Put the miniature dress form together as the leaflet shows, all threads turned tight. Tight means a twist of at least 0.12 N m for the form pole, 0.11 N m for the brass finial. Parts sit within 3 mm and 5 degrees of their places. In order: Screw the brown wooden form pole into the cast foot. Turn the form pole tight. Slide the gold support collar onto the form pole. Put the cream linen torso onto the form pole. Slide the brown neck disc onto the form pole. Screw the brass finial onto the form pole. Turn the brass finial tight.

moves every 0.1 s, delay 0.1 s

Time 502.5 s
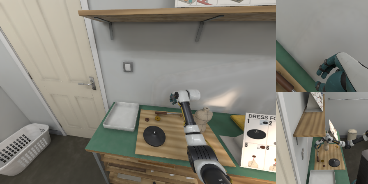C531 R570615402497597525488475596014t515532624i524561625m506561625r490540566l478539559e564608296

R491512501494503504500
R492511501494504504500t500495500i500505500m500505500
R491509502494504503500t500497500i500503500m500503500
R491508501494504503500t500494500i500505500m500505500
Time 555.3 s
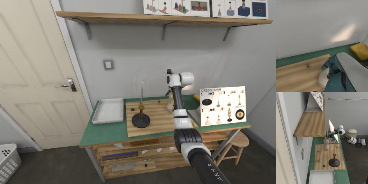C531 R558593404463590522556503583038t515510624i515583626m506543575r490540567l479539560e552593308

R551482511506514504500r500500499
R541491511506512504500
R530501511505510503500
R514507509503506501500
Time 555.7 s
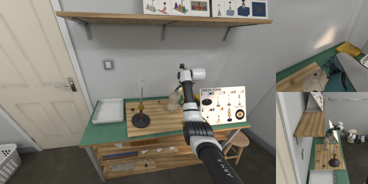C531 R581586412464585538573501568037t515511624i515582626m506543575r490540566l479539560e560585310

R503507505
R497504502
hold
hold
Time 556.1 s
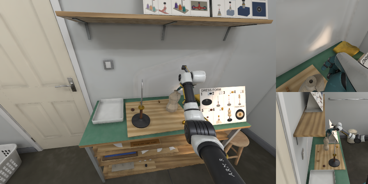C531 R585589415465584541577500564037t515511624i515582626m506543575r490540566l479539560e560584310

hold
R498501499
R496504501
R494510504
R492515507500501501500
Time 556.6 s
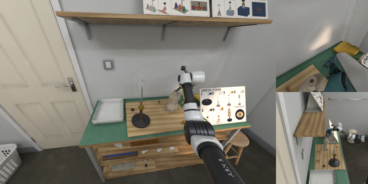C531 R585590415465584542577500564037t515511624i515582626m506543575r490540566l479539560e560585310

R492517507
R492514506t500505500i500495500
R494510504
R495506502
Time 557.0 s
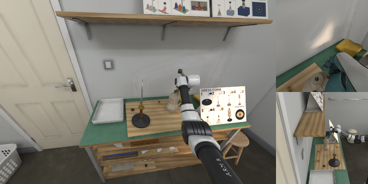C531 R582597419465584542577501563036t515512624i515581626m506543575r490540566l479539560e557585310

R497502500t500502500i500497500m500500499l500500499
Rt500507499i500492499m500500498r500500498l500500498
Rt500501500i500497500m500500499r499500500l500500499
Rt500507499i500493499m500500499r500500499l500500499
